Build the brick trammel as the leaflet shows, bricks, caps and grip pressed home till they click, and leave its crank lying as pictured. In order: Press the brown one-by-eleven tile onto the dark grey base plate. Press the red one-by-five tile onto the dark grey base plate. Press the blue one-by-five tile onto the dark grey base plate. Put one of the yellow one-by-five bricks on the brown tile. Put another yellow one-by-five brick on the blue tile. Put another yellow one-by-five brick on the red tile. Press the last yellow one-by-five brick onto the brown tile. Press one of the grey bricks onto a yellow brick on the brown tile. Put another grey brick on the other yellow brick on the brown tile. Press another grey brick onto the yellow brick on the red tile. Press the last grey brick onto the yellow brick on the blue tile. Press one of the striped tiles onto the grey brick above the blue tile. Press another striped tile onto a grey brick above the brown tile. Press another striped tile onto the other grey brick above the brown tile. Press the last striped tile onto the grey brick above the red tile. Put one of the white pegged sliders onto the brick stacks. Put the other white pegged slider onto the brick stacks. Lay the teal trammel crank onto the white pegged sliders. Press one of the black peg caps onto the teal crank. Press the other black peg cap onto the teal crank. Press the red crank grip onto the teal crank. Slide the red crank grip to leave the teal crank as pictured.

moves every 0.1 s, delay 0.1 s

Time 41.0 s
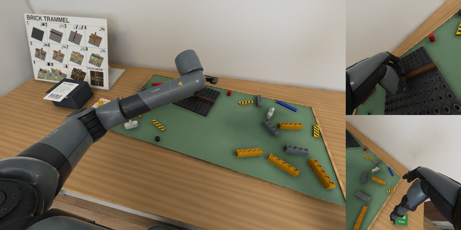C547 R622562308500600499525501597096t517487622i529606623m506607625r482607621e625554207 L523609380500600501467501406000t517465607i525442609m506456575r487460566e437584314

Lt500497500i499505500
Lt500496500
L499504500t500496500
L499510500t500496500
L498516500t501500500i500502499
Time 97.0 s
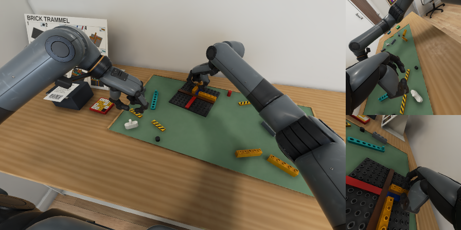C547 R526608392499600500428500569003t516531607i525558609m506544566r487542558e570570292 L467584331500600501400500502007t517470607i525437609m506456575r487460567e382568278

R501509500r500501499
R501513500m500501498r500501498
R502517500
R502516500t504518492m500500499
hold
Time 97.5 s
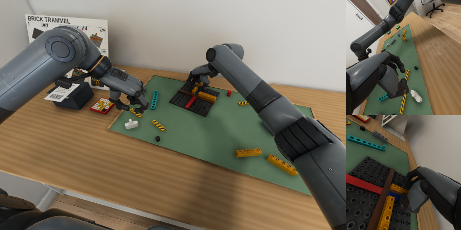C547 R526610393499600501427498569003t516532607i525558608m506545564r486543557e570571293 L467584331500600501400500502007t517470607i525437609m506456575r487460567e382568279

hold
R501506500t503515494i499486492
R500499500t501505498i500495498
R500498500t500499500i500501500
R500497500t500498500
R500490500t500498500i500502500
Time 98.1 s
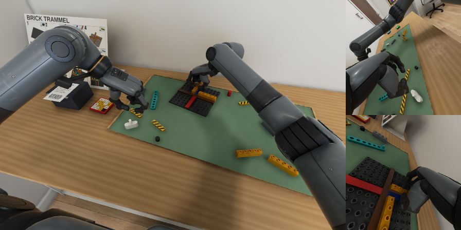C547 R526609392499600500428500569004t516531607i525558609m506545564r486543557e570570292 L467584331500600500400500502007t517470607i525437609m506456575r487460567e381568278

R502483498t500498500 L501500499
R512481486500502500500t500499500i500504500m500500502r500499502e526502492 L508502498500503500500
R525485473500505500500t501501501m500500506r500499505 L518504496500507500500
R537492462500506500500m500498507r500499505 L532506493500512500500
R543497455500507500500m500499508r500499505 L544509490500517500500
